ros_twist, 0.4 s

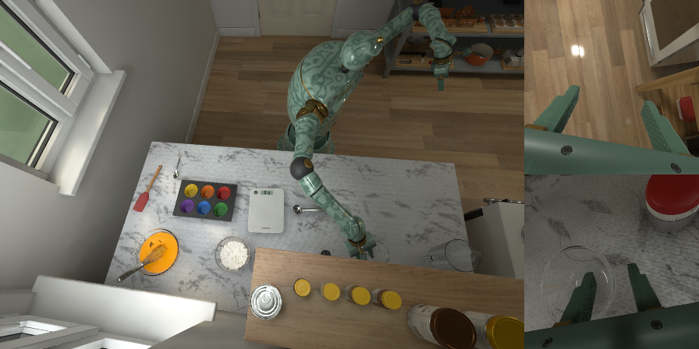R 638 -600 914, 59 -13 -80, -48 -85 -22, 40. L 517 302 1047, 48 6 -87, 16 -99 2, 78. Base. Camera 423 -879 2055, -30 26 -92, 79 60 -8

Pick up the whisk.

right_twist: {linear: {x: -0.087, y: 0.033, z: 0.183}, angular: {x: 0.00, y: 0.00, z: 0.00}}
right_gripper: {position: 0.040}
left_twist: {linear: {x: 0.001, y: 0.000, z: 0.000}, angular: {x: 0.00, y: 0.00, z: 0.00}}
left_gripper: {position: 0.078}
cmd_vel: {linear: {x: 0.000, y: 0.000}, angular: {z: 0.000}}
